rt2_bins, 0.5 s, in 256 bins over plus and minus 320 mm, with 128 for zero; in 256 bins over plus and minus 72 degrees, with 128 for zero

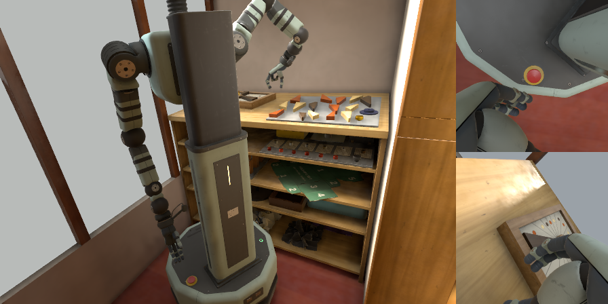R 171 -524 912, -1 -1 -100, 84 54 -1, 47, tips 12 10 105, 20 69 105, 5 69 106, -9 34 55. L -79 202 419, -92 0 -39, -39 -1 92, 81, tips 13 10 103, 18 -89 104, 3 -90 105, -11 -90 102. Base. Camera -821 359 1144, 80 -45 -40, -53 -84 -10

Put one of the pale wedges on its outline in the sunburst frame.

0 107 129 113 128 129 129 107 128 128 128 128 128 128 128 128 128 128 128 128 128 128 128 128 128 128 0 128 128 128 128 128 128 128 128 128 128 128 128 128 128 128
